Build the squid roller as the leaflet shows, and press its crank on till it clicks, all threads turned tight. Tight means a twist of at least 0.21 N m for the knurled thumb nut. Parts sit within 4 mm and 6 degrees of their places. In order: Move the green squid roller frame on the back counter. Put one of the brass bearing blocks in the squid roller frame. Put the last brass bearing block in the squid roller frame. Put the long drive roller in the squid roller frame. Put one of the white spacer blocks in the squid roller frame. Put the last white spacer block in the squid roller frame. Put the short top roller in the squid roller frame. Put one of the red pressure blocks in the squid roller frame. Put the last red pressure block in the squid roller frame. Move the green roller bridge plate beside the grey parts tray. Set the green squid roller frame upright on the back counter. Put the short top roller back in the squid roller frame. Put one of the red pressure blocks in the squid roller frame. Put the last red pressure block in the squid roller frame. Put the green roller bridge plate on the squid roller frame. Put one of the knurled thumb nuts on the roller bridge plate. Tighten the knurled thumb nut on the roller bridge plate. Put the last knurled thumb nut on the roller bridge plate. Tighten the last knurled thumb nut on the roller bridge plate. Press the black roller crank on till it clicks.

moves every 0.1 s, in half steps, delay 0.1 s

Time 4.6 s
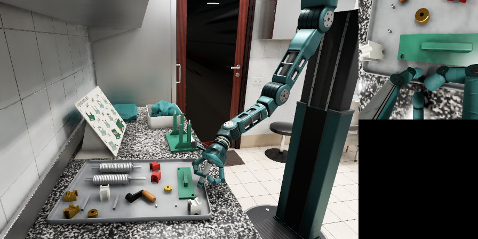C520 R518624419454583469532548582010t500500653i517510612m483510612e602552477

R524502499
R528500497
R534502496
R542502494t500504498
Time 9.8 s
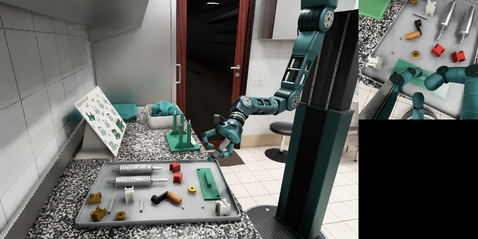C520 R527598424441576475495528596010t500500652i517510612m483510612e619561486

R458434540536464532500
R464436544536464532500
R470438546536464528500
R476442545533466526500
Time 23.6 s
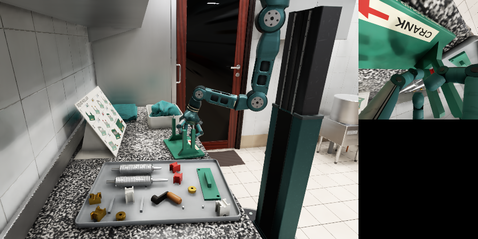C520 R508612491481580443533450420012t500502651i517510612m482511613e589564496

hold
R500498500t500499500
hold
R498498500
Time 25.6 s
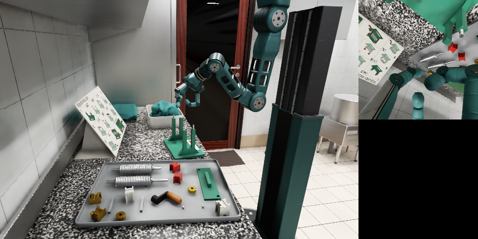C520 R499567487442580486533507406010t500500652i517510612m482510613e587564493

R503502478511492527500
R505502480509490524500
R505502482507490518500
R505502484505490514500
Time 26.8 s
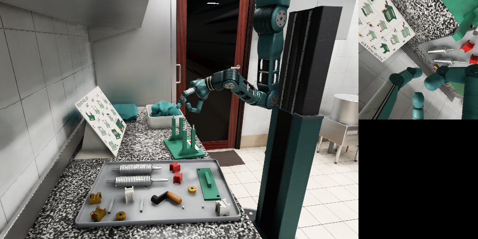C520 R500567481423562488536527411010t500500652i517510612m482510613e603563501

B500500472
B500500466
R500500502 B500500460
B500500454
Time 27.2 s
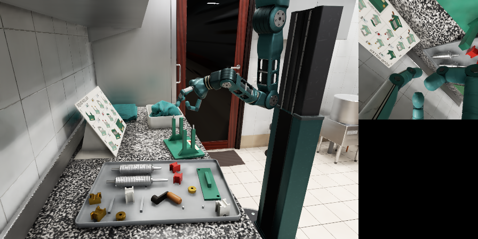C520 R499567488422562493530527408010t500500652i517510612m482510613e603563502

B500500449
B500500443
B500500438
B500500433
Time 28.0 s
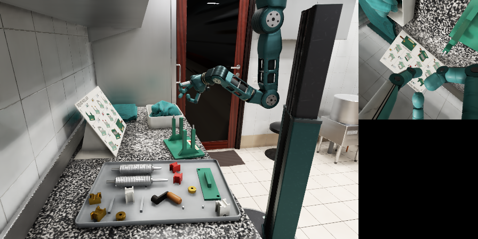C520 R503567531425562522494527404010t500500652i517510612m482510613e605563505

B500500418
B500500417
R500498500500502500500 B500500415
B500500415
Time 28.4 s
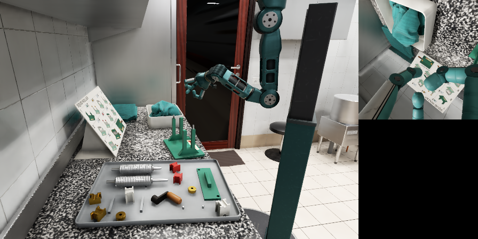C520 R515567557433562540470527408010t500500652i517510612m482510613e607563506

B500500415
B500500416
B500500417
B500500420
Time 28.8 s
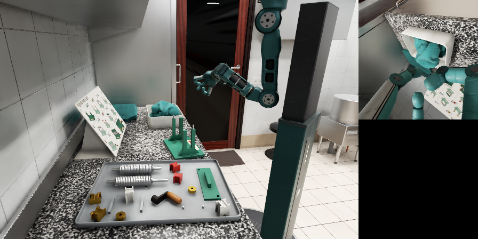C520 R533567580446562556447527419010t500500652i517510612m482510613e609563508

B500500422
B500500425
B500500429
B500500433
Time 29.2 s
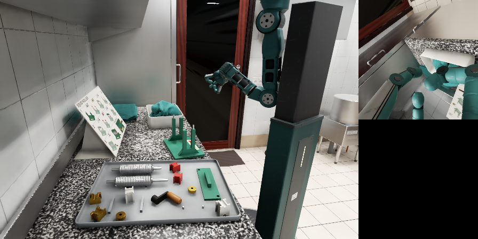C520 R554567596460562567430527434010t500500652i517510612m482510613e611563508

B500500438
B500500443
B500500448
R498500500 B500500453
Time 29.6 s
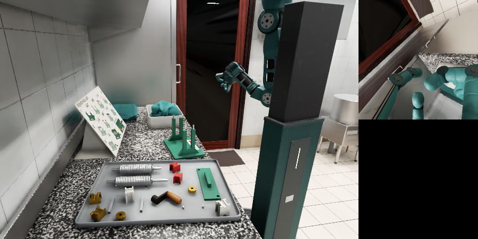C520 R574567606474562574419527448010t500500652i517510612m482510613e613563508

B500500460
B500500466
B500500473
B500500479
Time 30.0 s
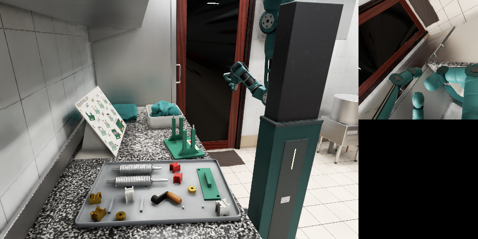C520 R588567610483562576413527459010t500500652i517510612m482510613e614564508

R498500498 B500500486
R498500498500498500500 B500500493
B497500499
B490500501
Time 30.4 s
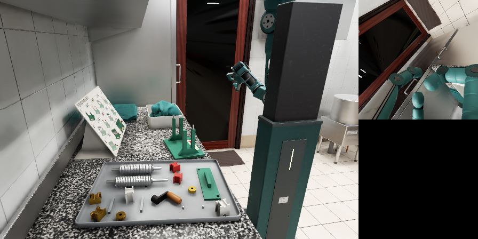C520 R593567611486562577411527463010t500500652i517510612m482510613e615563508

B480500501
B470500500
B461500500
B453500500
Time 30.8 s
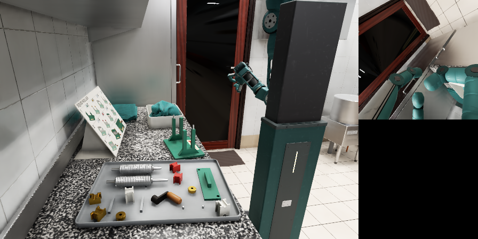C520 R594567604486563577411527462010t500500652i517510612m482510613e616563500

B446500501
B440500501
B436500501
B433500500
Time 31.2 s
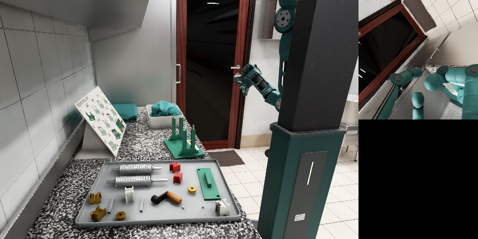C520 R598567581486563577411527462010t500500652i517510612m482510613e620563478

B432500500
B432500500
B434500501
B437500501
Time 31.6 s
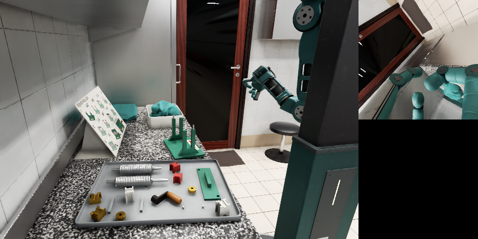C520 R603566551486562577411527462010t500500652i517510612m482510613e625563449

B442500500
B448500500
B455500500
B463500500
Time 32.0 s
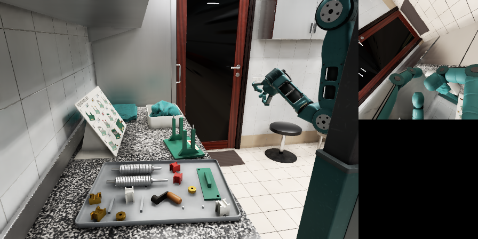C520 R607566525486562577411527462010t500500652i517510612m482510613e630563423

B472500500
B482500500
B492500501
B499500503
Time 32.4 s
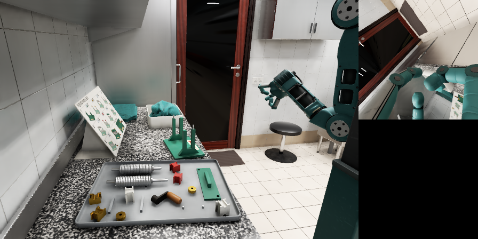C520 R609566513486562577411527462010t500500652i517510612m482510613e632563411

B501500510
B500500518
B500500527
B500500535
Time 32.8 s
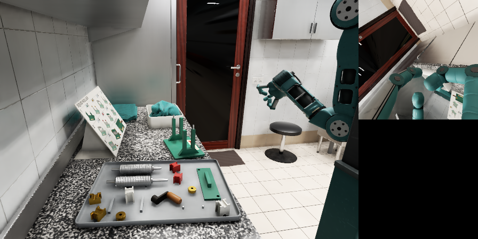C520 R606567513484563576413527460010t500500652i517510612m482510613e632563410

R498500498 B500500543
B500500550
R498500502 B500500556
B500500562
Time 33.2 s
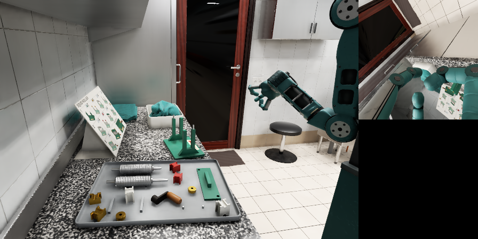C520 R592567509474562574418527449010t500500652i517510612m482510613e630563411

B500500567
R500500498 B500500572
B500500576
B500500579
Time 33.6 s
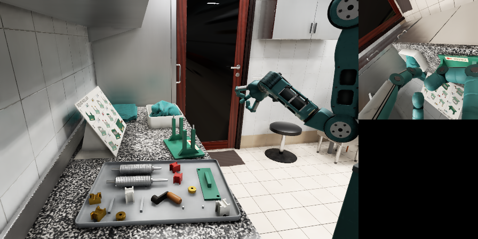C520 R572567499460562567430527434010t500500652i517510612m482510613e628563411

R500500500 B500500580
B500500582
B500500583
R500500498 B500500583
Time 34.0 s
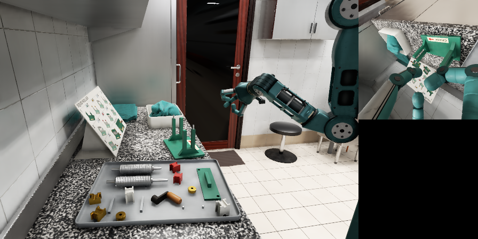C520 R550567482445562556448527419010t500500652i517510612m482510613e626563410

B500500582
B500500579
B500500576
B500500573
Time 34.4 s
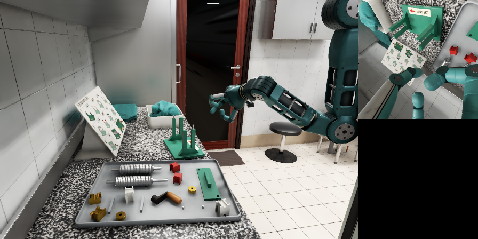C520 R532567460433562541469527409010t500500652i517510612m482510613e624563409

B500500569
B500500563
B500500557
R500500502 B500500550
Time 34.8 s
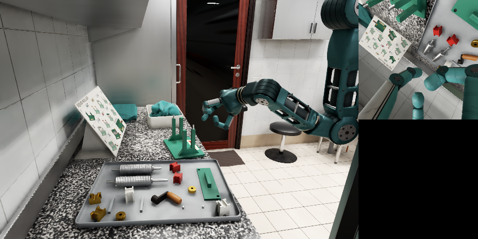C520 R523567441427562528487527405010t500500652i517510612m482510613e622563408

B500500543
B500500536
B500500528
B500500520
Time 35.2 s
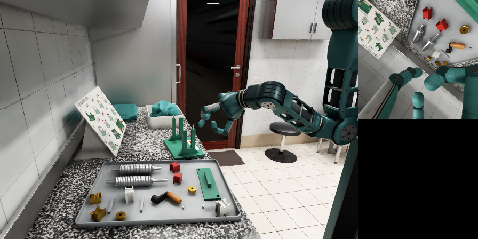C520 R518567424423562516502527404010t500500652i517510612m482510613e621563407

R500500502 B500500512
B502500505
B511500500
B522500499
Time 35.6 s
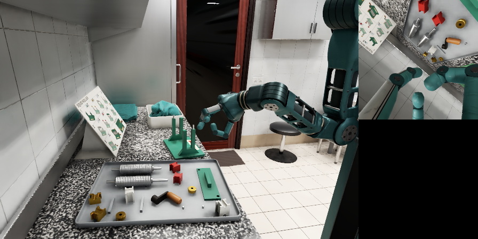C520 R517567419423562512506527404010t500500652i517510612m482510613e621563406

B526500499
B519500500
hold
hold
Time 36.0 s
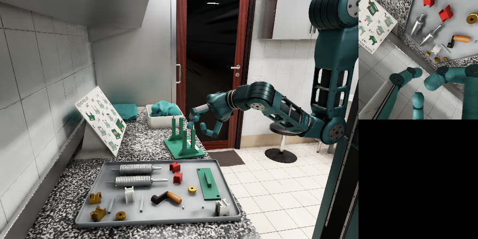C520 R507567421423563512506527404010t500500652i517510612m482510613e612563408

hold
R512494499
hold
hold
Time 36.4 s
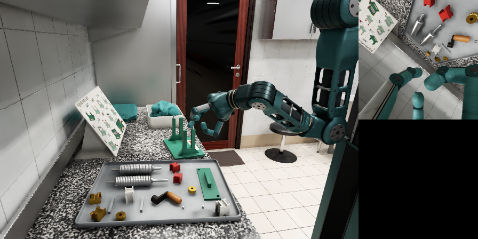C520 R509566421423562513506527404010t500500652i517510612m482510613e612563408

hold
hold
hold
hold
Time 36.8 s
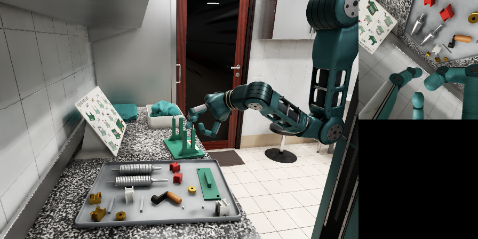C520 R507567421423563512506527404010t500500652i517510612m482510613e612563408

R500506500e500506500
R496520500e500518500
R496532500e500530500
R500540500e500538500
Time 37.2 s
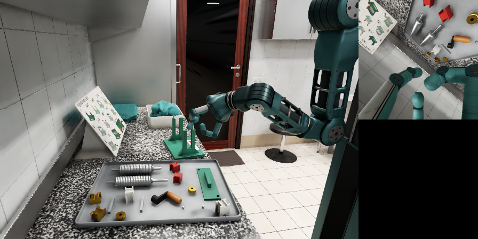C520 R508569421423562512506527404010t500500652i517510612m482510613e612565408

R502548500e504542500
R502552500e504542502
R500546500e502542500
R500540500e500542500
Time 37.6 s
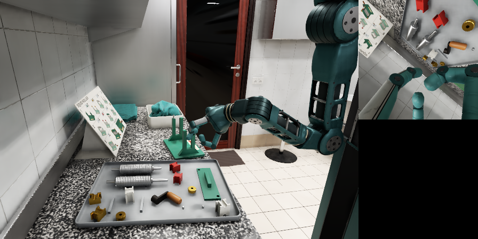C520 R508579421423562512506527404010t500500652i517510612m482510613e613574408

R500540500e500542500
R500542500e500542500
R500542500e500542500
R500540500e500542500
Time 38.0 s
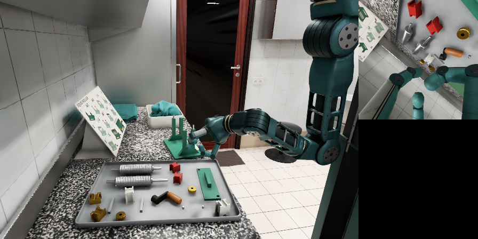C520 R508587421423562512506527404010t500500652i517510612m482510613e613583408

R500538500e500542500
R500540500e500542500
R500542500e500542500
R500542500e500542500
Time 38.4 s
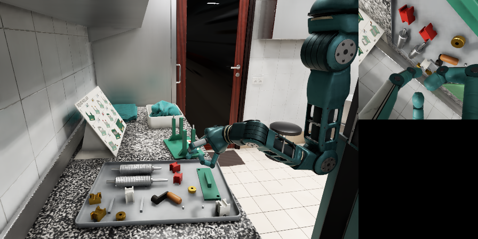C520 R508597421423562512506527404010t500500652i517510612m482510613e613592408

R500540500e500542500
R500538500e498542500
R500530500e494542498
R500516500e494528498
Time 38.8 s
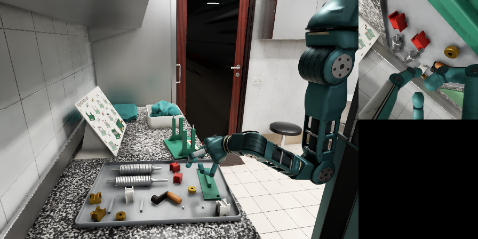C520 R508606421423562512506527404010t500500652i517510612m482510613e613601408

hold
hold
R488508495500498496500
R473514489502494492500
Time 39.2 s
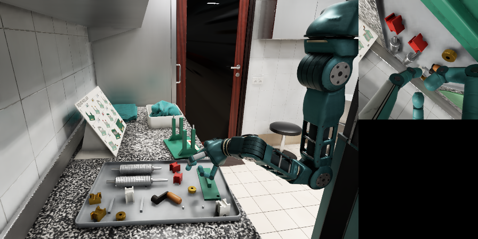C520 R508608421423562512506527404010t500500652i517510612m482510613e612605408

R463514484501492488500
R457514480501492486500
R449514475501490484500
R440514471503486482500
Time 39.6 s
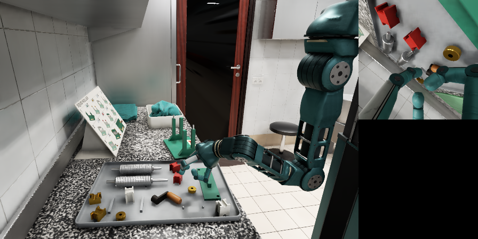C520 R501611418428568509513527405010t500500652i517510612m482510613e603605406

R428508466505482478500
R416502460505478474500
R406492455505472472500
R401484451506466470500
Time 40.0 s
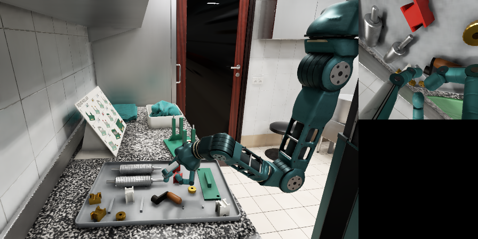C520 R486613410439579503530526408010t500500652i517510612m482510613e583604403

R401478451508462470500
R402476455511460471500
R404482457511458471500
R406492459509458474500
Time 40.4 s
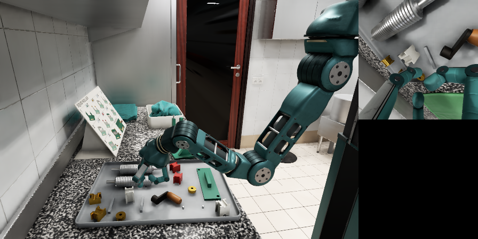C520 R464609400460591494559521422010t500500652i517510612m482510613e555592398

R414502462507458476500
R424506466505460478500
R440508469501464480500
R457506474499470484500
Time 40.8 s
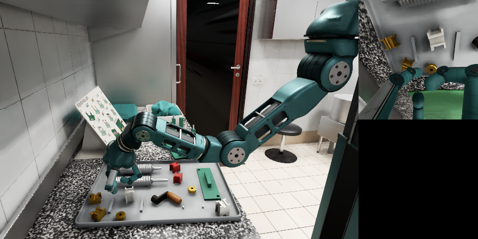C520 R446609391481598490583510445010t500500652i517510612m482510613e534573396

R471504481499476488500
R481502487498482492500
R492502492498490496500
hold
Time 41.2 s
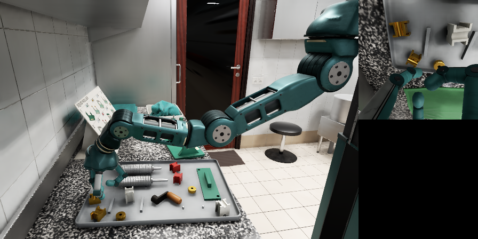C520 R439610387494599487593501462010t500500652i517510612m482510613e524558396

hold
hold
Rt500503498i491495503m509495503
Rt500490502
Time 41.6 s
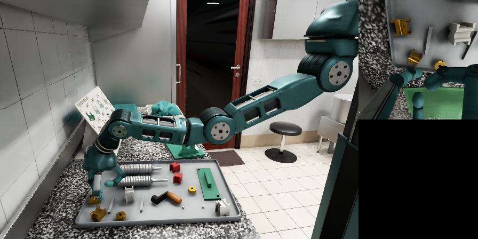C520 R439610386495599487593500464010t500500652i517510612m482510613e524557396

Rt500484503i491495503m509495503
Rt500484503i495497504m505497504
Rt500484502i498499506m502499506
Rt500484501i499500506m501499506
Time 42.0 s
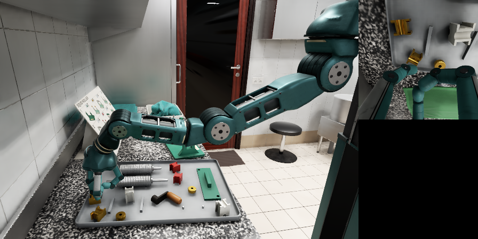C520 R439610386495599487593500463006t500487655i509505617m491505618e524557396

Rt500484500i500500507m500500507
Rt500484499i501501507m499501507
Rt500484498i502501507m498501507
Rt500486498i503501507m497501507
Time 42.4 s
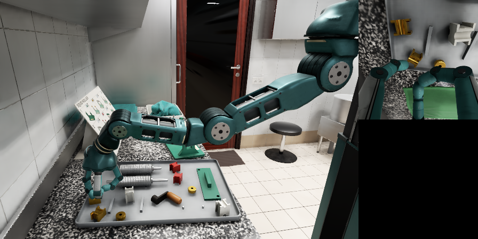C520 R439610386495599487593500463018t500468655i509505626m491505627e524557396

Rt500493497i503502507m497502507
Rt500499497i503502507m497502507
R500496500t500503498i503502507m496502507
R500484498t500504498i504502507m496502506
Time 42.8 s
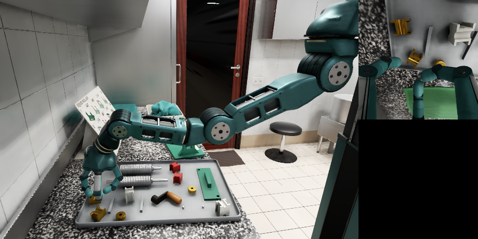C520 R439610386495599487593500463032t500456652i512507634m487507636e524557396

R500468496t500505497i504502506m496502506
R504456494i505503506m495503506
R504452494t500504497i505503506m495503506
R504456494t500504497i505503506m495503506
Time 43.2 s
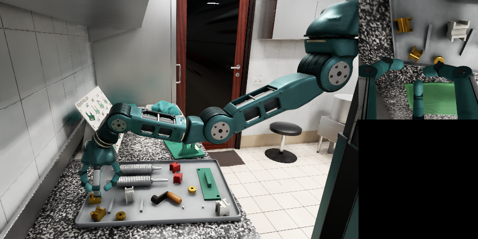C520 R439604386494599487593500463036t500462649i517510643m482510644e524557395

R504462496t500503498i505503505m495503505
R504478498t500498502i505503505m494503505
Rt500490506i505503504
hold
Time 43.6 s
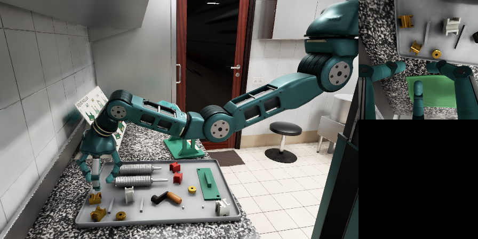C520 R440596385494599487593501463044t500465647i523513649m476514650e523555395

hold
R500504500
R500518500e500518500
R500536500e500536500
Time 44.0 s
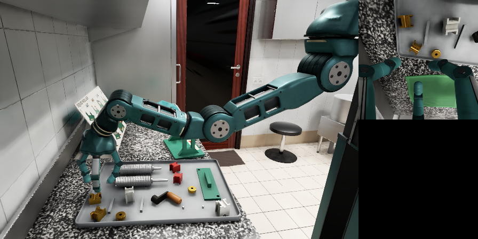C520 R440596385494599487593500463054t500455652i527515652m473515652e523555395

R500548500e500546500
R498548500e500546500
R500544500e500544500
R500532500e500538500
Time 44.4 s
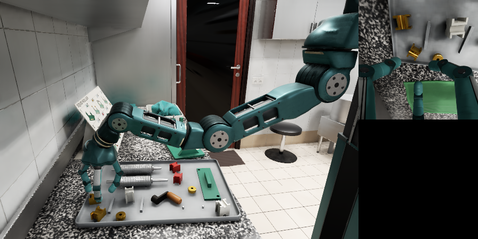C520 R440606385495599487593500463054t500455652i527515652m473515652e523564395

R500514500
hold
hold
hold
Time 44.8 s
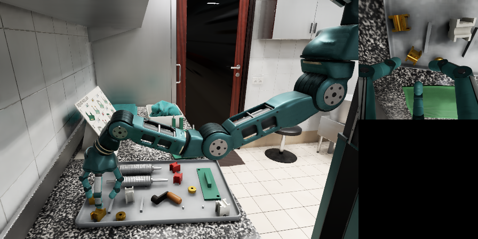C520 R440610385494599487593500463054t500455652i527515652m473515652e523569395

hold
Ri493496500m506496500
Ri490494502m510494501
Ri490494501m511494501
Ri490494500m510494500
